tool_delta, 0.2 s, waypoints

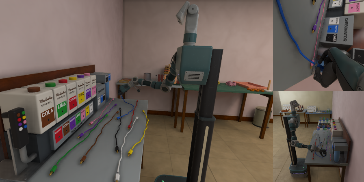R -160 405 1497, -54 69 48, -63 5 -78, 4, tips 17 33 106, 18 59 107, 6 45 62, -10 44 56, -22 42 50. Base. Camera 1290, 1 23 97, 100 -3 0

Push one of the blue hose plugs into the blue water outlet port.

R537500529501502507496t500505497i502492496m500500500r500500500l501498502 B500500500
